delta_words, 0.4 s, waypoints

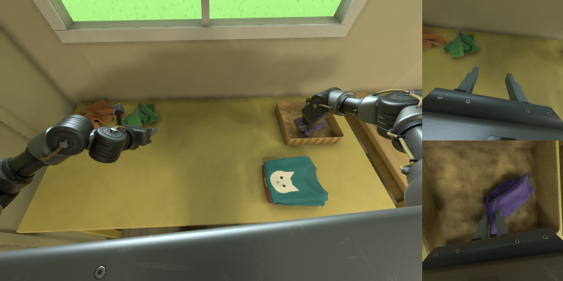R 468 722 537, 31 90 31, 94 -34 7, 14. L -240 536 393, 12 67 73, 99 0 -17, 59. Base. Head -6 57. Camera 1564, 0 84 54, 100 0 0

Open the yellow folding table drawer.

R left 7 up 4 near 1 tipaway 0 open 16 L right 0 E501500
